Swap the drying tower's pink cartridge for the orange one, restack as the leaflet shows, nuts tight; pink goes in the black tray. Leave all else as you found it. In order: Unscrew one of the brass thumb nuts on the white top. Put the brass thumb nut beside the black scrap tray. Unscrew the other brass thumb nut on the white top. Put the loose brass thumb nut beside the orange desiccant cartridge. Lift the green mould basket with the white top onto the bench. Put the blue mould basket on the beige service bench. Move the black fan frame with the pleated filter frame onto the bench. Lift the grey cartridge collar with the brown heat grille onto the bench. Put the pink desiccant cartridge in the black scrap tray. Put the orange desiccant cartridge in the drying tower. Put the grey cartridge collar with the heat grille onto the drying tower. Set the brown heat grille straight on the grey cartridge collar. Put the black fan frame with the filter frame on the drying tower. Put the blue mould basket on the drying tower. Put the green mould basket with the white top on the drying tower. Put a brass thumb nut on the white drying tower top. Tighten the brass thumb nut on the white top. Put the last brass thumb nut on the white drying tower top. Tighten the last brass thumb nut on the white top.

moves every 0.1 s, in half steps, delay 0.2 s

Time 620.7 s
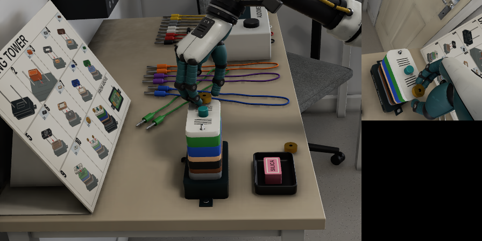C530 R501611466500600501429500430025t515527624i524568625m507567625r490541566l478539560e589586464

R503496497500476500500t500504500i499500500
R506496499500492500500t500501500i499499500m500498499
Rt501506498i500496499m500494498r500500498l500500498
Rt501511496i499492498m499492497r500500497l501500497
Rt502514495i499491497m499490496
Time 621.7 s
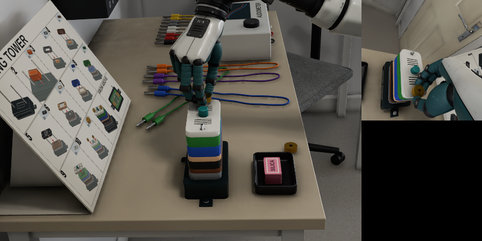C530 R500611466500600500435499424017t514532623i524565625m506563625r490541561l479540555e586583464

R503496495500620500500
R503496495500622500500t504518493r499501498l500501498
R501496496502622500500
R501496496502624500500
R501494496502624500500t503520493i497489497m499490496r500501499l500501499
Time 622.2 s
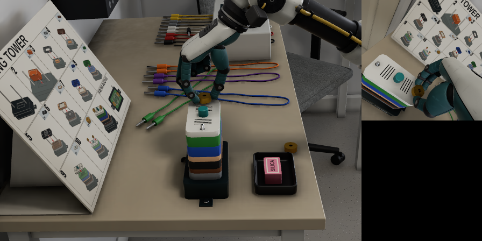C530 R501611466500600499403500523017t515531623i525565625m507563625r490541558l478541552e595598448

R501494496502624500500
R499494496502624500500
R500496498502624498500r500501499
R500494498502622500500
R500494498502616500500
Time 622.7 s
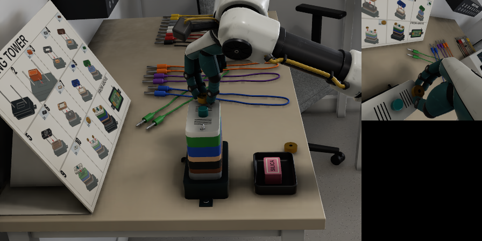C530 R501611465499600499460501592017t514531623i524564625m506562625r490542557l478542551e586594431

R500494500502594500500
R502494500500558500500
R502494500500530500500t507521493i499491497
R504494499
hold
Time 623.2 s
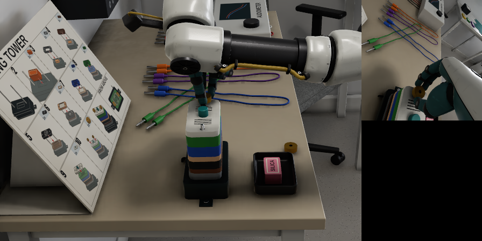C530 R500611465499600500533501594017t512531623i523563625m506563625r490543556l478542551e571578427

hold
Rt506517495i498494498m500492497
Rt502507498i499498499m500497499
Rt500499500i500501500m500501500
Rt500497500i500503500m500503500
Rt500496500i500505500m500505500
Rt501495500i500506500m500506500r500498503l500500502
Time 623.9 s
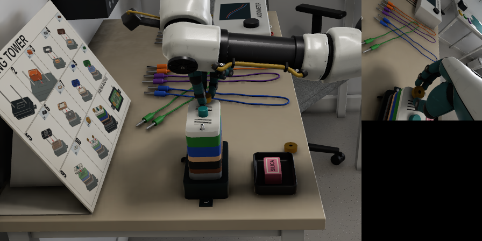C530 R500611465499600500536500593021t512528624i524564625m506564625r490543556l478542551e570576427

Rt502496500r500498506l501498505
Rr500498506l500499503
R502496498500496500500r500500502l501498505
R502496498500464500500i500501501r500500502
R503498497500426500500t501500501r500500502
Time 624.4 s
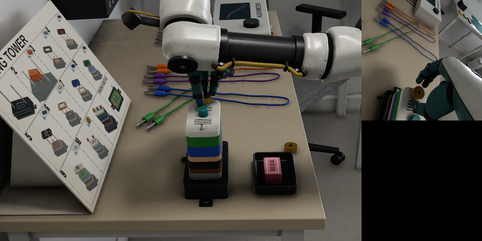C530 R500610465499600500535501593032t514523624i524570625m506571625r490540562l478540556e570576427

R505498497500396500500l500500502
R506496499500386502500i500498500m500499500r500500503
R504496499502380502500t500506500i500494500m500495500l500500501
R504496499502378502500i500494500
R504494499502402502500t500506500i500494500m500495500
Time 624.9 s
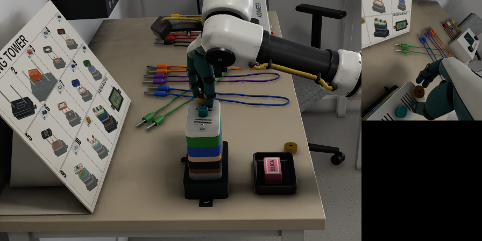C530 R501611465500600499456501590030t515524625i524569626m506569625r490540566l479539559e585594430

R502494500500442500500t500505500i500495500m500495500
R502496498500476500500t500507498i499495499m500497499r500500499
Rt501514495i498492497m500495497r500500497l500500497
Rt501515495i498492497l501500497
Rr500500497
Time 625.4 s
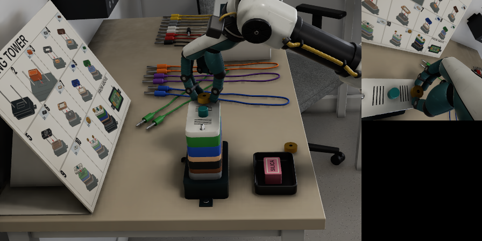C530 R501610465500600500420500559019t515529624i524564626m506563625r490540565l479539559e591598438

Rt502515495i499490497m500495498r500500497l501501498
R502496498500512500500t502514496m500496499l501500498
R501496496500552500500r500500497l500500498
R499496496500592500500l500500498
R499496496500616500500t504515495m499495498r500501497l500500498
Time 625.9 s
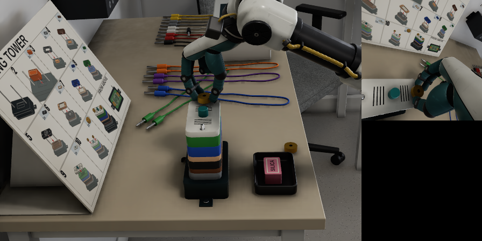C530 R501611465500600500423500564018t514531624i524564625m506562624r490540561l479540555e591598437

R500496498500622500500t507517494i498490496m499493497l500501498
R500496498500620498500t508520493i498490496m499491496l500501498
R502494500500612498500t509521493i498490497r499501498
R504494499502578500500l500501499
R504494499502538500500r500501499
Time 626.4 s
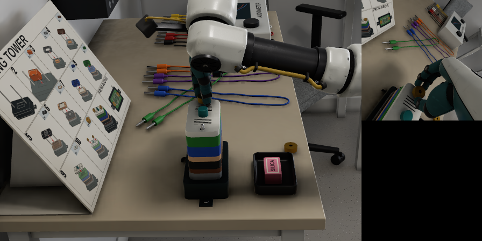C530 R500611465500600499517501599017t511531623i525562625m506564624r490541557l479541552e573581427

R504494499500512500500
R503496497500498500500t511521493r500502499
hold
Ri497490496
hold
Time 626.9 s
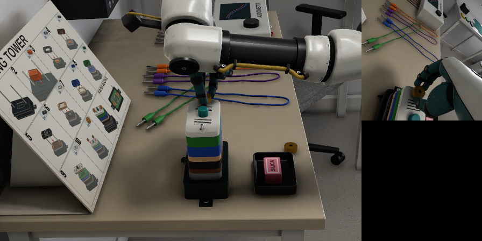C530 R500611465500600500531500595016t511532623i525562625m505563624r490543556l478541551e570577427

R504496499t512521492i496489496
Rt510517494i497491497m500492497
Rt504506498i499497499m500497499
R504494499t499499500i501500500m500501500
Rt499498500i501503500m500503500
Rt500496500i500505500m500505500
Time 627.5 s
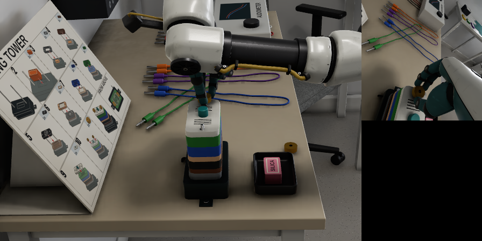C530 R500611465500600500531500595017t512531623i525563625m505563624r490543556l478542551e571578427

Rt502490501i500511500m500509501r500499502l500499503
Rt504490501i499509501m501507501r500498506
Rt503494500i499505500r500498504l501497504
Rt502498500m501502500r500497504l501499504
Rt501500500i499500500r500498504l500499504
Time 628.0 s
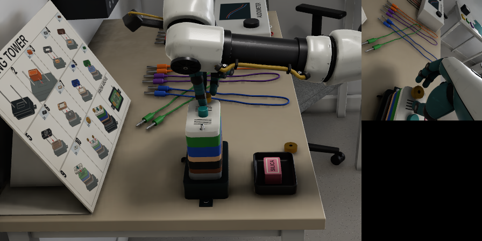C530 R501610465500600500531500595037t513521624i525573625m506572625r490542558l478541553e571578427

hold
Rl500500502
R502494498r500500502
R503476497500486500500l501500501
R505456497500468500500t500499500i500501500m500501500r500501501
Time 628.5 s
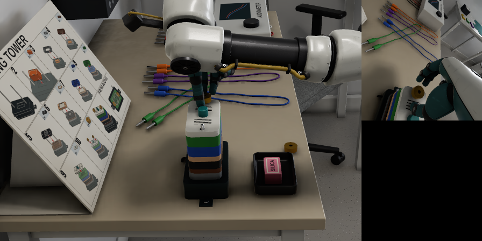C530 R500610465500600500531500595040t515519624i524574626m506574625r490539565l478539559e571577427

R518454498500448502500r500501501
R535466501500434502500
R552482503502424500500
R562490503502418500500
R566498502500416500500
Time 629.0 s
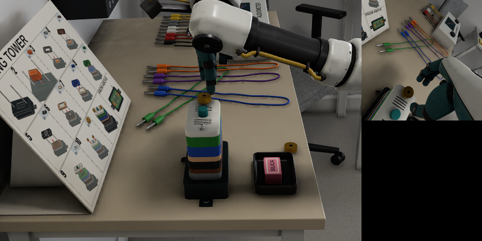C530 R504603465499600500494500600041t514518624i524575626m507575625r490540566l479539559e577586427

R568502502500414500500
R566512502502414500500
R566522504502414500500
R564534505500416500500
R564542505500414500500
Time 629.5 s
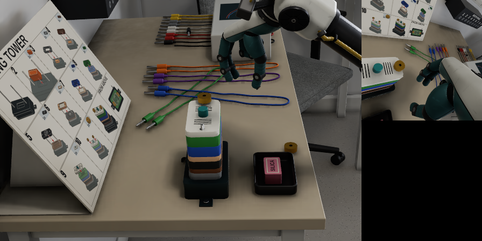C530 R522606467500600501425499566042t514518624i524575626m507575625r490540566l479539559e604605442

R562546503500416500500
R562546501500420500500
R555550498498426498500
R546554496498434498500
R530562498498454498500
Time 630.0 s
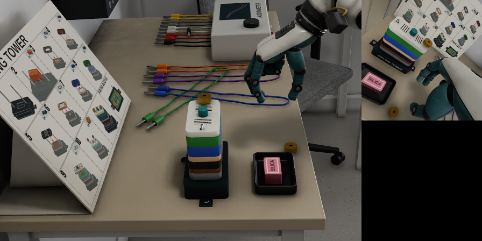C530 R537618468500600501400500501042t514518624i524575626m507575625r490540566l479539559e636596480

R516576501498478500500
R504574501
R500560500
R500536500
hold
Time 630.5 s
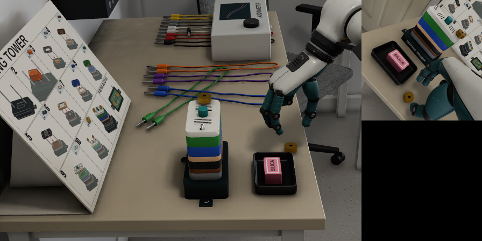C530 R542634468500600500402500481042t514518624i524575626m507575625r490540566l479539559e644594482

hold
hold
hold
R499498496
hold
R498508498
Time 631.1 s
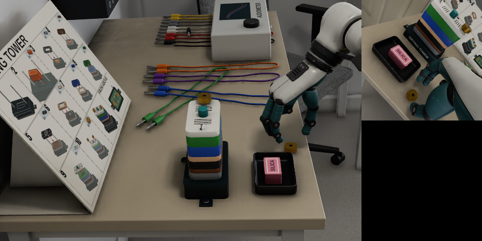C530 R542636468500600500402500481042t514518624i524575626m507575625r490540566l479539559e645595480

R498526500
R500536498
R500536498
R500524498
hold
